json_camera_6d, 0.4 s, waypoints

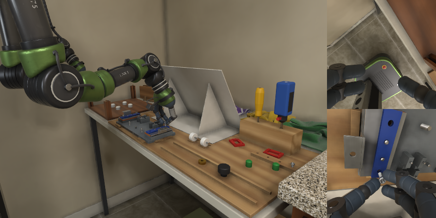R 9 45 892, 6 76 65, -77 -37 51, 1, tips 0 -10 146, 12 10 147, -12 7 146. L -440 -98 1164, 5 96 27, 99 -1 -12, 40, tips 0 29 129, 12 -28 131, -12 -28 131. Base. Camera 366, -5 -96 -28
{"right": {"position": [0.009, 0.045, 0.892], "rotation": [-0.630, 0.530, -0.568, -0.775, -0.374, 0.510], "gripper": 0.001, "thumb": [0.000, -0.010, 0.146], "index": [0.012, 0.010, 0.147], "middle": [-0.012, 0.007, 0.146]}, "left": {"position": [-0.440, -0.098, 1.164], "rotation": [0.112, -0.276, 0.955, 0.993, -0.012, -0.120], "gripper": 0.040, "thumb": [0.000, 0.029, 0.129], "index": [0.012, -0.028, 0.131], "middle": [-0.012, -0.028, 0.131]}, "base": [0.000, 0.000, 0.000]}

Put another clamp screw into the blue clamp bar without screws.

{"right": {"position": [0.010, 0.043, 0.892], "rotation": [-0.645, 0.449, -0.618, -0.763, -0.355, 0.540], "gripper": 0.000, "thumb": [0.000, -0.007, 0.145], "index": [0.012, 0.005, 0.145], "middle": [-0.012, 0.007, 0.146]}, "left": {"position": [-0.441, -0.098, 1.164], "rotation": [0.112, -0.277, 0.954, 0.993, -0.013, -0.120], "gripper": 0.040, "thumb": [0.000, 0.029, 0.129], "index": [0.012, -0.028, 0.131], "middle": [-0.012, -0.027, 0.131]}, "base": [0.000, 0.000, 0.000]}
